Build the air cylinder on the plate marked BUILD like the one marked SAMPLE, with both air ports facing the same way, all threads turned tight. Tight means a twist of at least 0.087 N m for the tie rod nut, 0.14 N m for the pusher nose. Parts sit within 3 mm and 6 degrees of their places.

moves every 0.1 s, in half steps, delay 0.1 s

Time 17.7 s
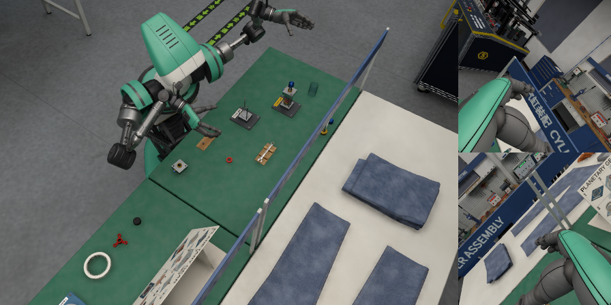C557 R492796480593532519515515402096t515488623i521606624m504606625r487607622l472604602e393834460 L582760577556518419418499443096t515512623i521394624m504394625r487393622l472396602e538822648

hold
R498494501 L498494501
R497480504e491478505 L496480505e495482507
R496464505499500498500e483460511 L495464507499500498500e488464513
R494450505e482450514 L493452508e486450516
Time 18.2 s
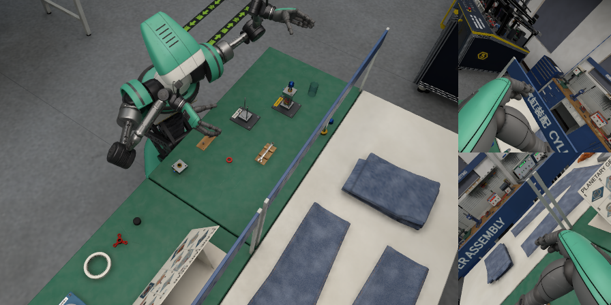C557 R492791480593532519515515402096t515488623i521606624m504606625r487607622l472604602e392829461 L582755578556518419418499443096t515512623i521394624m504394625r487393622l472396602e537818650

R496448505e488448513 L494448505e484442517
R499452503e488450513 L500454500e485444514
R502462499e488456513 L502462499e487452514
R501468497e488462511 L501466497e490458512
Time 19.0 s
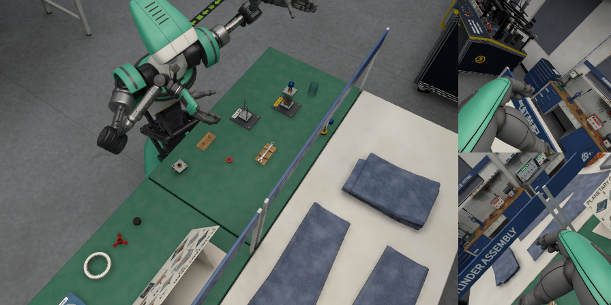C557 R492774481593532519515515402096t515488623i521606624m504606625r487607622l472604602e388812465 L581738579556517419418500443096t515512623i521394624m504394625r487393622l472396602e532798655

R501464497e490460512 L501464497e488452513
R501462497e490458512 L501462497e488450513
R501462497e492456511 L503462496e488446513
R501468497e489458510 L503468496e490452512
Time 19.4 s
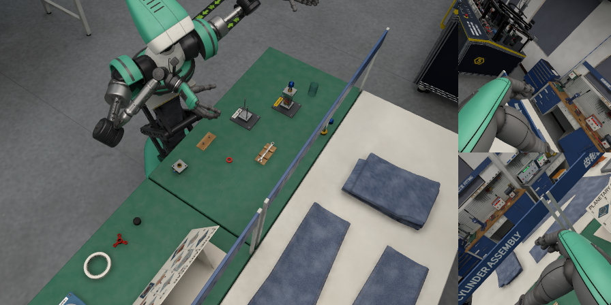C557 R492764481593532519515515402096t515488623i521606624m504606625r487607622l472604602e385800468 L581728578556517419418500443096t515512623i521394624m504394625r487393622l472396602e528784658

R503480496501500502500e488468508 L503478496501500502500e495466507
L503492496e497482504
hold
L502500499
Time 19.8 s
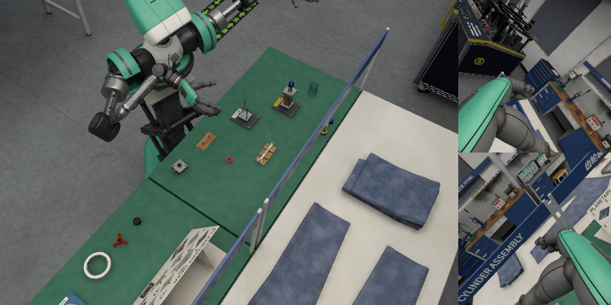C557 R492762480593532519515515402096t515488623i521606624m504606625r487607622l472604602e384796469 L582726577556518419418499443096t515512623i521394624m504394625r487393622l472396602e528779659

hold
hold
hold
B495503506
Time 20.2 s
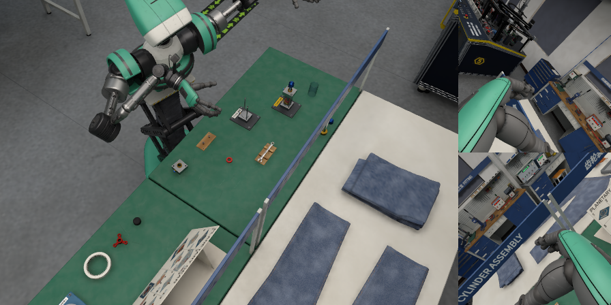C557 R492762480593532519515515402096t515488623i521606624m504606625r487607622l472604602e384796469 L582726577556518419418499443096t515512623i521394624m504394625r487393622l472396602e528779659

R500498500 B486509518
B476515531
B468519542
B462522548
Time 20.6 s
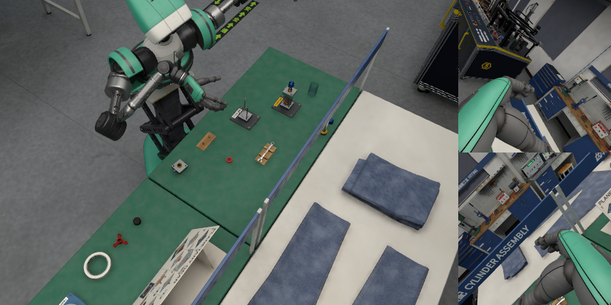C557 R498763491591532525521516404096t515488623i521606624m504606625r487607622l472604602e389796474 L581726594562519423422499437096t515512623i521394624m504394625r487393622l472396602e523779671

B460523551
B462522549
B467519543
B474515534
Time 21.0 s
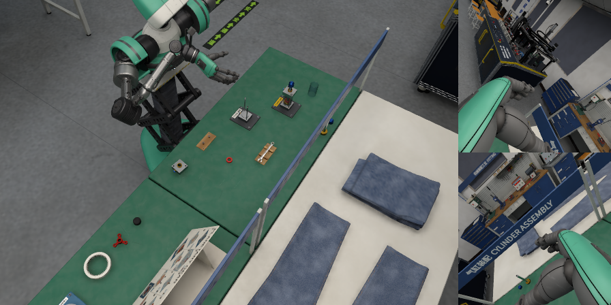C557 R507762528586533540537515408096t515488623i521606624m504606625r487607622l472604602e404796492 L572726644573518434433499426096t515512623i521394624m504394625r487393622l472396602e501779710

B483510522
hold
hold
hold
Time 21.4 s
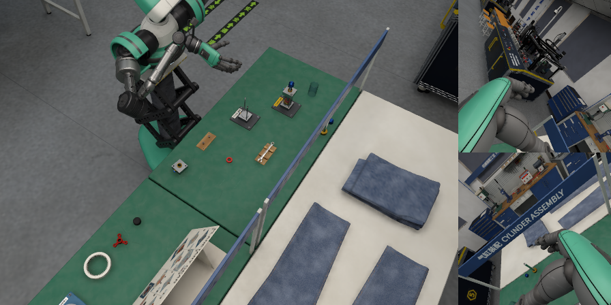C557 R509761536584532543540515410096t515488623i521606624m504606625r487607622l472604602e407796496 L569726654576518437436499423096t515512623i521394624m504394625r487393622l472396602e495779718

hold
hold
hold
hold
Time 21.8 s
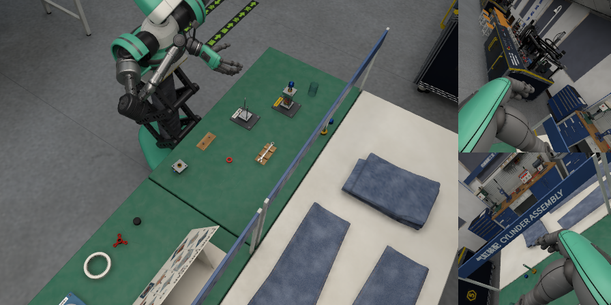C557 R509762535584532543540515410096t515488623i521606624m504606625r487607622l472604602e407796496 L570726653576518437436499423096t515512623i521394624m504394625r487393622l472396602e495779717

hold
L502500495
hold
hold
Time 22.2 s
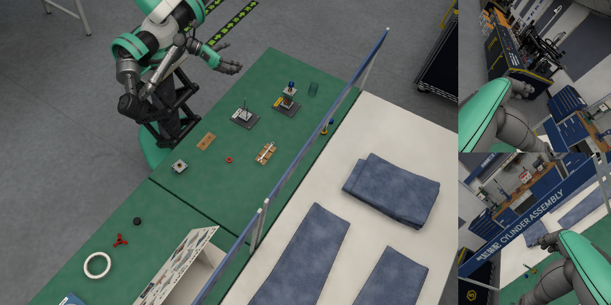C557 R509762535584532543540515410096t515488623i521606624m504606625r487607622l472604602e407796496 L570726653576518437436499423096t515512623i521394624m504394625r487393622l472396602e495779718

Lr500502501
Li501500500m501500500r500525500l501510505
Li502500500m502500500r501555484l504540505
Lr502560458l507562484
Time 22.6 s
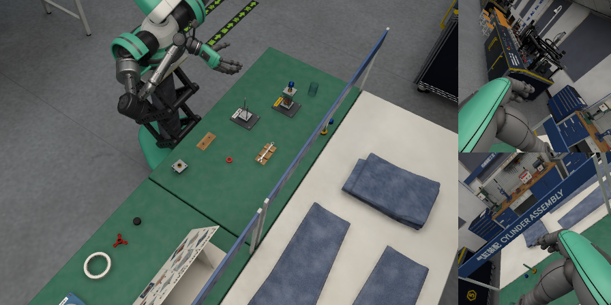C557 R509762535584532543540515410096t515488623i521606624m504606625r487607622l472604602e407796496 L570726653576518437436499423096t515512623i522394624m504394625r487408623l472401605e495779718

Li502500500r502539446l506553457
Lr502514465l503526456
Ll500503472
Lr500500498l500499492
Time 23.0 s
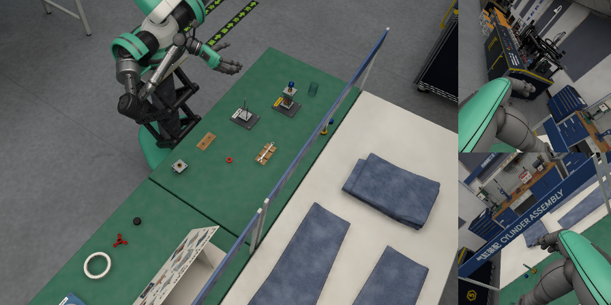C557 R509762535584532543540515410096t515488623i521606624m504606625r487607622l472604602e407796496 L570726653576518437436499423096t515512623i524395624m506394625r490460571l479462566e495779718

Lr500499495l500499496
Le493494504
Lr500500498e485488505
Lr500500499e481486507
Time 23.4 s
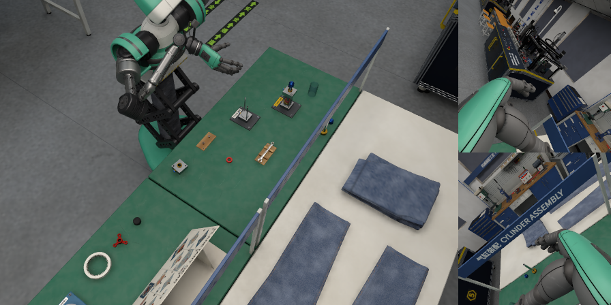C557 R509762535584532543540515410096t515488623i521606624m504606625r487607622l472604602e407796496 L570726653576518437436499423096t515512623i524395624m506394625r490460566l478461560e494778718

Le483488506
hold
hold
hold
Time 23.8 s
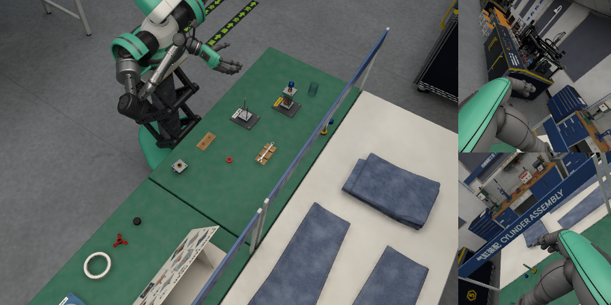C557 R509762535584532543540515410096t515488623i521606624m504606625r487607622l472604602e407796496 L570726653576518437436499423096t515512623i524395624m506394625r490460566l478461560e492776719

R491510487498504501500 L506518495501502502500t500497501i500506501m500503500
R480524470497506504500 L514538488505502504500t500491501i500512501m500509500
R472534454496510506500 L521558480505504506500t500488501i500514501m500512500
R467542443495512507500 L528574475508504507500t500488500i500512500m500512500
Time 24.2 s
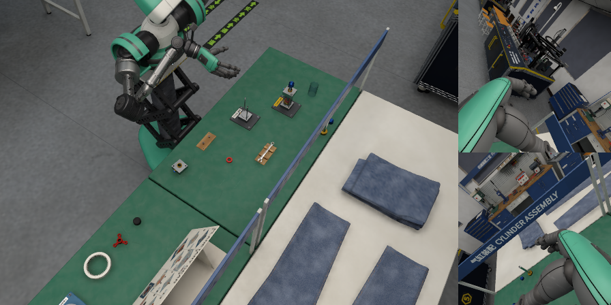C557 R506765531585534540537515408096t515488623i521606624m504606625r487607622l472604602e404797496 L572732651574521437435499424090t515506624i524404626m506400625r490460566l478461560e493779719

R462550434495514507500 L533586472509506509500t500490500i500504500m500511500
R458554430493516508500 L535592471509506509500t500495500i500503500m500505500
R455554429493516508500 L536594468509506509500t500497500m501500500
R455554429494516510500 L536596468510506511500t500492500i500504500m500501500r500500499l501500499
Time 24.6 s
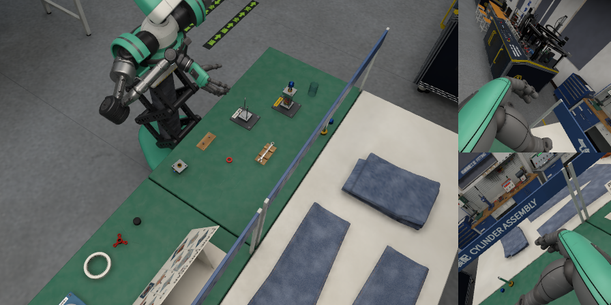C557 R498777516587541528525512404096t515488623i521606624m504606625r487607622l472604602e388800495 L579751645570530435432500427069t515495624i524412626m506411625r490460566l478461560e502793715

R457556428494518510500 L536596470510506511500t500499500i500501500m500502500r500501500l501500500
R457556428496518509500 L536596468509506509500t500495500i500502500m500504500r500500499l500500499
R457556428496516509500 L536594468509506509500t500503500i500499500m500501500r500500501l500500501e501534493
R457554428494516510500 L536594468510506511500e500520496
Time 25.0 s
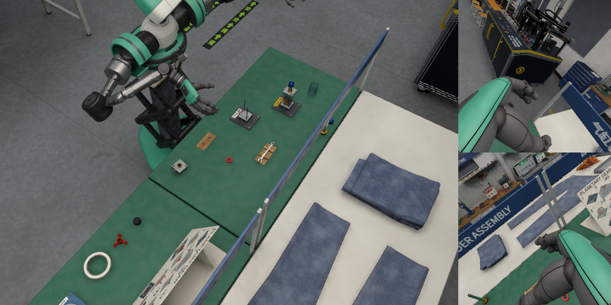C557 R487791498586548514511509401096t515488623i521606624m504606625r487607622l472604602e366799499 L588775637563541434428500431063t515491624i524414626m506413625r490460565l479461559e507809710

R455554429496518511500 L535594471510506511500e500516496
R455556429496518511500 L536596468509506509500t500501500e503518492
R456556426496516511500 L536596468511506508500
R457556425496516511500 L536596470511506508500l500500499
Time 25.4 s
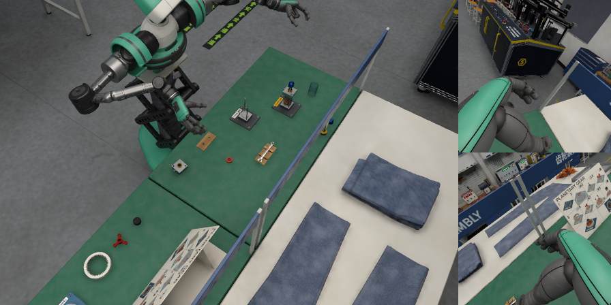C557 R477803481583555502498506400096t515488623i521606624m504606625r487607622l472604602e354794505 L595797630557550435425500434066t515494624i524413626m506413625r490460566l479461560e507813708

R457556428496518511500 L538594469509506509500
R458556430496518511500 L537594468509506509500
R458554430496516511500 L536594468511506508500
R458554430498516510500 L536594468511506508500
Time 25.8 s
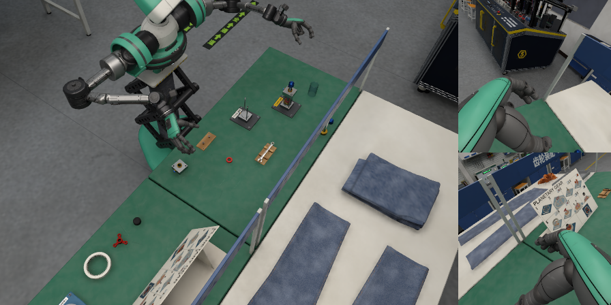C557 R468816465578562490486503401096t515488623i521606624m504606625r487607622l472604602e350791508 L603818623550559436421500438066t515494624i524413626m506413625r490460566l478461559e510822701

R463550436498516510500 L536594468511506508500e512532462
R468540447498514510500 L536596468511506508500e513530460
R477532460499510507500 L536596468511506508500e512530453
R483522471500508504500 L538594469511506508500
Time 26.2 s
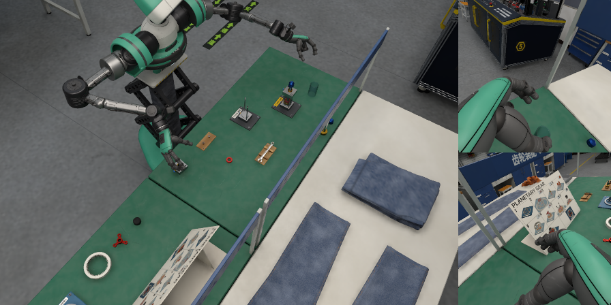C557 R460825453573566482476501403096t515488623i521606624m504606625r487607622l472604602e350791508 L611840616543567439418500442066t515494624i524413626m506413625r490460566l478461559e513829691

R490512485 L536594470512506505500
L534592469512506505500
L531582473510504506500
L528570477507504505500
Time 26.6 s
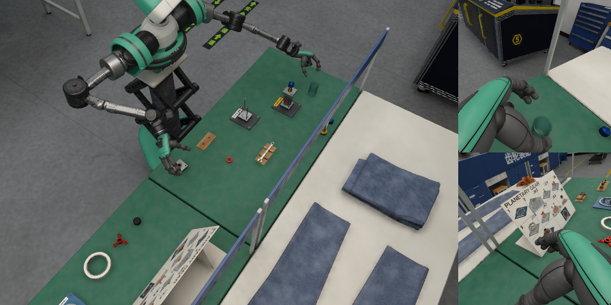C557 R459827451572567481474501403096t515488623i521606624m504606625r487607622l472604602e350791508 L618857610537573443416500446066t515494624i524413626m506413625r490460566l478461559e514833682

L521554485506502504500
L515536490504502503500
L507518496
L502504499
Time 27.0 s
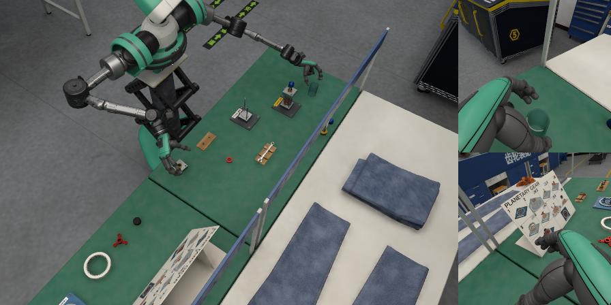C557 R459827451572567481474500403096t515488623i521606624m504606625r487607622l472604602e350791508 L622869606533576445414500448066t515494624i524413626m506413625r490460566l478461559e516836672

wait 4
L501498502
hold
L501498502
hold
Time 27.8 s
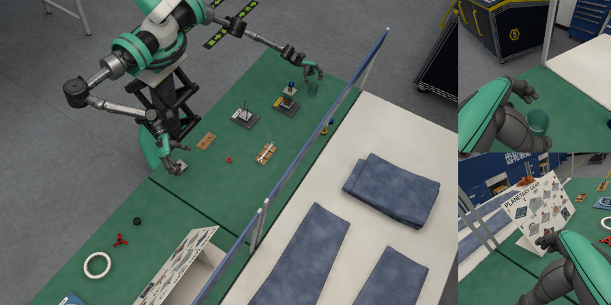C557 R459827451572567481474500403096t515488623i521606624m504606625r487607622l472604602e350791508 L622868607533576445415500448066t515494624i524413626m506413625r490460566l478461559e516836672

hold
L501516506
L503530510502498499500
L505534504e500502496
L504528498
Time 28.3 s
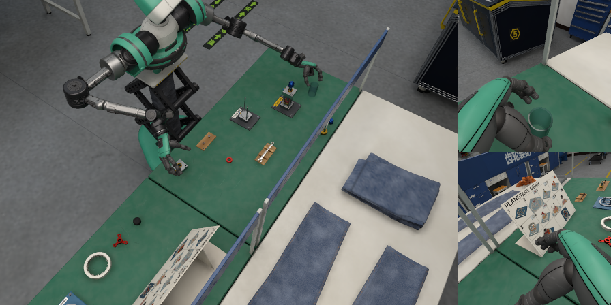C557 R459827451572567481474500403096t515488623i521606624m504606625r487607622l472604602e350791508 L622873608534577445415500447066t515494624i524413626m506413625r490460566l478461559e516836672

L504524495
L504522494
L503514496
hold
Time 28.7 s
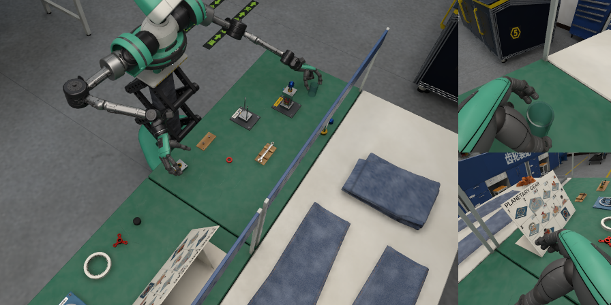C557 R459827451572567481474500403096t515488623i521606624m504606625r487607622l472604602e350791508 L623878607534577446415500447066t515494624i524413626m506413625r490460566l478461559e516837669

hold
hold
Lt500495500i500504500m500505500
hold
Lt500495500i500504500m500505500
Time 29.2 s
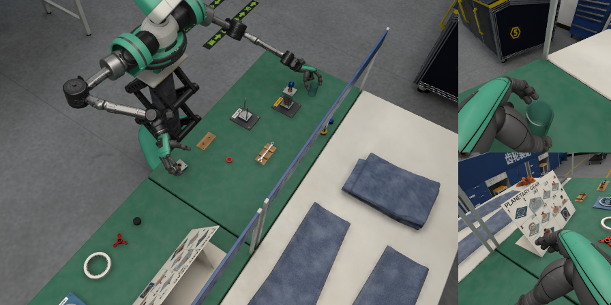C557 R459827451572567481474500403096t515488623i521606624m504606625r487607622l472604602e350791508 L623878607534577446415501447062t515492624i524415626m506415625r490460566l478461559e516837669

Lt500496500i500504500m500505500
Lt500496500i500505500m500505500
Lt500496500i500505500m500505500
Lt500496500i500505500m500505500
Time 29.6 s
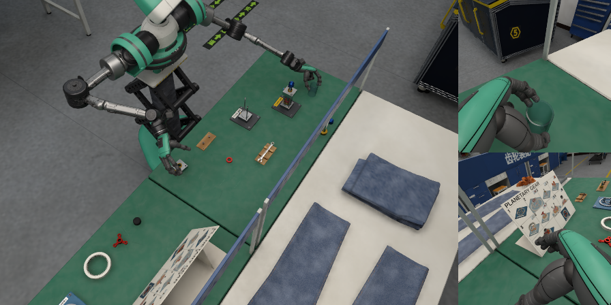C557 R459827451572567481474500403096t515488623i521606624m504606625r487607622l472604602e350791508 L623878607534577446415501447051t515486624i524420626m506421625r490460566l478461559e516837669

Lt500496500i500505500m500505500
Lt500496500i500506500m500505500
Lt499500500i500506500m500502500
Lt500499500i500501500
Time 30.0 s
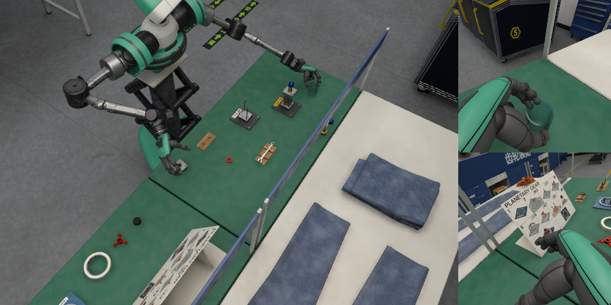C557 R459827451572567481474500403096t515488623i521606624m504606625r487607622l472604602e350791508 L623878607534577446415501447043t515484625i524426626m506426626r490460566l478461559e516837669

Lt500494499i500502499m500502499r500500499
Lt501488499i499503499m500504499r500500497l501500497
Lt501487498i499505499m500505498
Lr500500497
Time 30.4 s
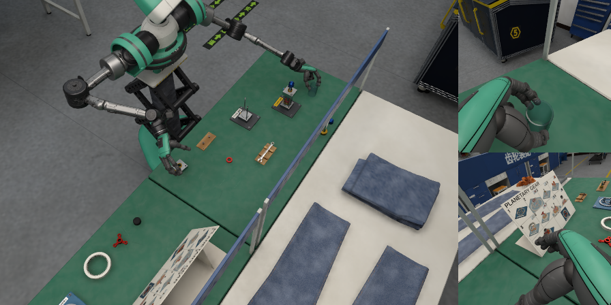C557 R459827451572567481474500403096t515488623i521606624m504606625r487607622l472604602e350791508 L623878607534577446415501447041t515482624i524426625m506426625r490460564l479461557e516837669

Lt501488498i499507499m500507498r500500497l501499497
Lr500500497
Lr500500497
Lr500500497l500500498
hold
Lm500506499r500499497l500500498
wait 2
